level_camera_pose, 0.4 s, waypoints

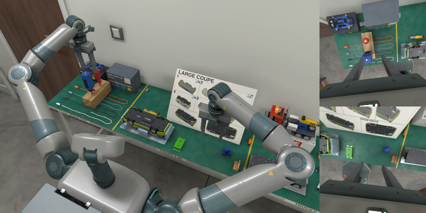R 200 902 678, 0 100 0, 90 0 -44, 70. L -421 816 1095, 0 100 1, 90 0 -44, 68. Base. Camera 1880, -3 72 69, 100 4 0
R550726420500600500590500456070 L395704524500600501590500456068 B500500500

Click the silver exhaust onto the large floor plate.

L438707525500600507590503457068
